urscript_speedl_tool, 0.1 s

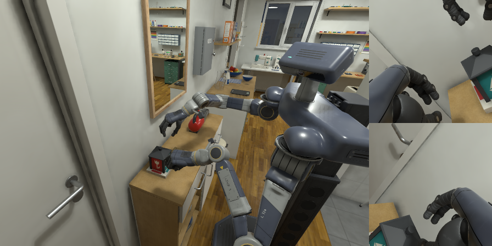R -66 478 726, -28 96 -5, -90 -28 -33, 32, tips 15 23 124, 24 70 125, 6 70 125, -10 40 66, -21 39 59. L -34 545 563, -39 91 16, 88 42 -23, 17, tips 15 -31 124, 24 -62 125, 7 -63 125, -10 -40 66, -21 -39 60. Base. Camera 712, 2 49 87, 100 -3 0

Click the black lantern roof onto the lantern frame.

halt
